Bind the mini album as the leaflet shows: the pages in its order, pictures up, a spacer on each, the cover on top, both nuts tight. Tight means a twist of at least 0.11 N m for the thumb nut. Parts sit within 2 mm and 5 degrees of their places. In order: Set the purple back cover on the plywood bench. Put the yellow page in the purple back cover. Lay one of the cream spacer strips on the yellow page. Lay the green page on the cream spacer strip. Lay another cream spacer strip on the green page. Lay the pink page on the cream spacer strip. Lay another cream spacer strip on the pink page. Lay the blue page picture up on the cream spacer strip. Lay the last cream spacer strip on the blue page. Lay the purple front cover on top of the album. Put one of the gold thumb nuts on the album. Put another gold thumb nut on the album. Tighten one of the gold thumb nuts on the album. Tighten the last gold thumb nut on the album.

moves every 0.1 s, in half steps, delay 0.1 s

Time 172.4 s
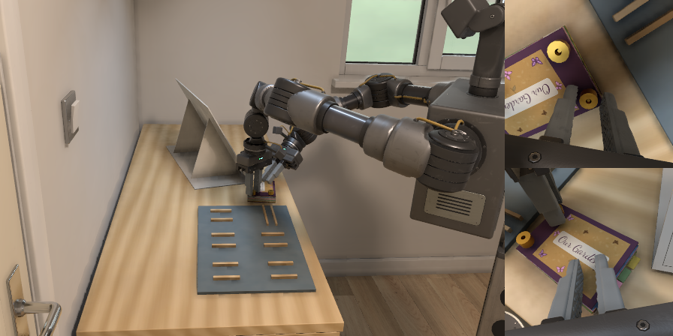C522 R514662618443560445430500572014e611599672 L504663598500600500433500426025e521579541

hold
hold
hold
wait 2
L498502501500534500500
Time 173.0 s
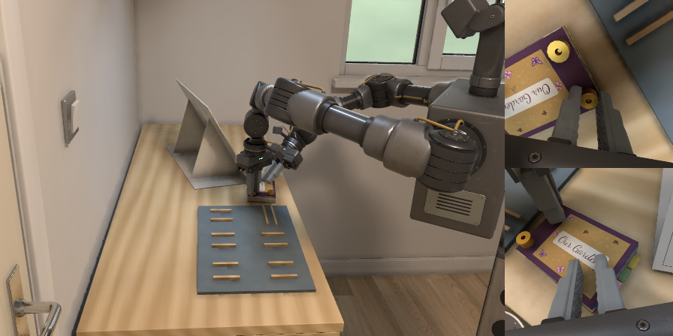C522 R514662618443560444430500572014e611599672 L504663598500600500433500426017e520579541

L498502501500566500500e502482499
L498502501500496500500
hold
hold
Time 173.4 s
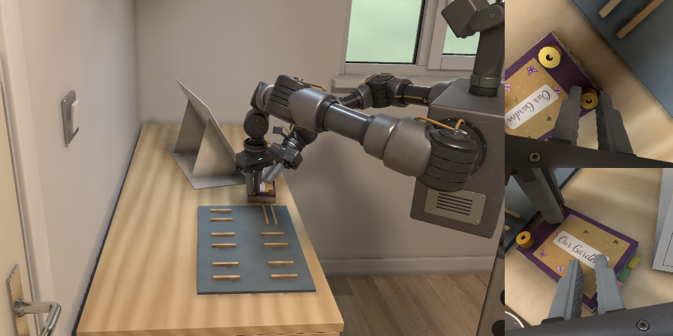C522 R514662618443560444430500572014e611599672 L504663598499600500428500431017e520578541

hold
hold
L498502501500532500500
L498502501500564500500
L498502501499580498500e507478503
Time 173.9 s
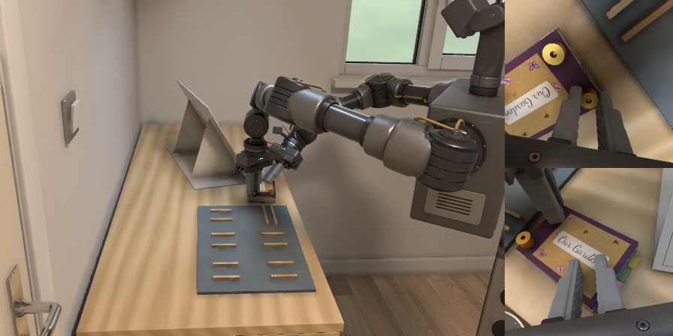C522 R514662618443560444430500572014e611599672 L504663598499600500419500442016e521577541

L498502501499580498500
L498502501498580501500
L498500501498576501500
L498500501500550500500
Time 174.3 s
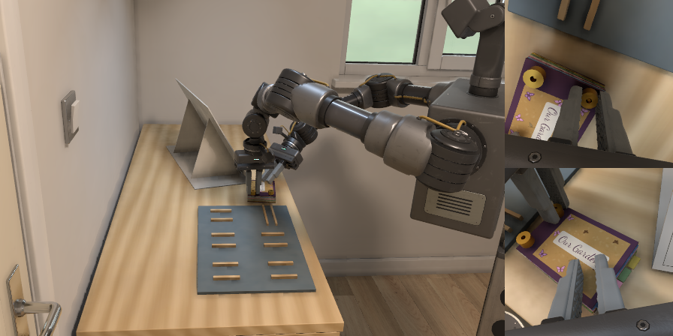C522 R514662618443560444430500572014e611599672 L504664598500600500400500495016e522573542

L498500501500520500500
L500500500500506500500
hold
L500500500500502500512
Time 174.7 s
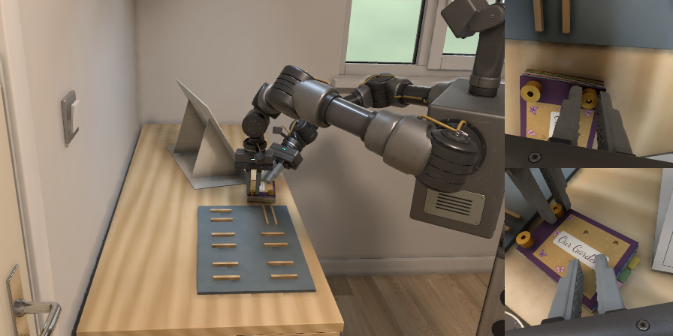C522 R514662618443560444430500572014e611599672 L504664598500600500400500509016e522573541

hold
hold
hold
L498500501
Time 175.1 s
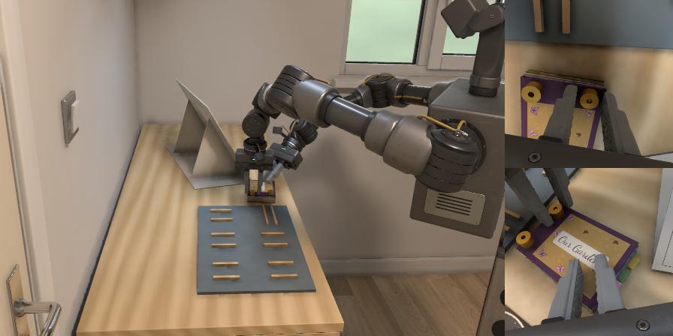C522 R514662618443560444430500572014e611599672 L504663598500600500401500510028e522572541

L498488501500492500500
L498476501500482500500
L503466501500474500500
L510466500500468500500
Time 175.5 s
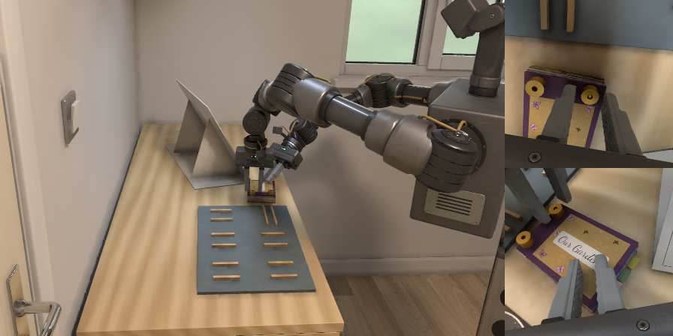C522 R514662618443560444430500572014e611599672 L504660598500600500400500502028e522570541

L524476500499464498500
L539492500499464498500
L544500501500466500500e495496493
L543504499500468500500e497496495
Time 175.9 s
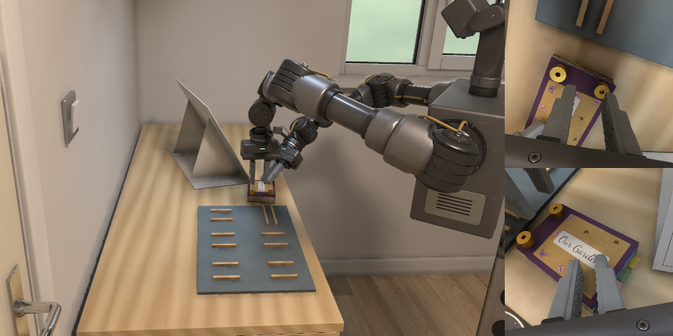C522 R514662618443560444430500572014e611599672 L510655597500600500403500476028e521568539

L534502500499474498500
L524504500499482498500
L513502501
hold
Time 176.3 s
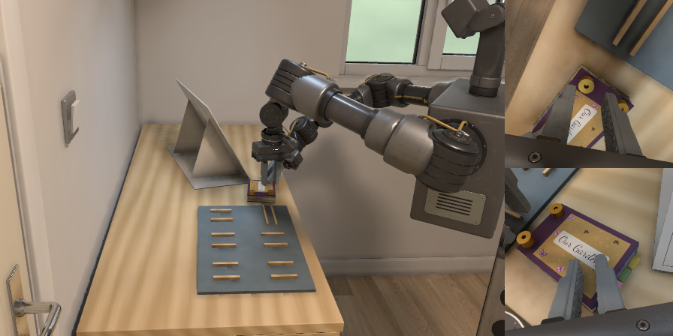C522 R514662618443560444430500572014e611599672 L517656597500600500408500460028e521568539

hold
hold
hold
L497518502
L496534501
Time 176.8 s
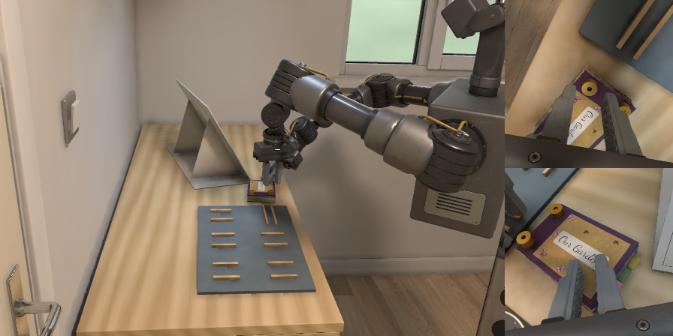C522 R514662618443560444430500572014e611599672 L517656597500600500408500461028e521569539

L496538501
L497530502500498500500
L498516501
L500506500500508500486
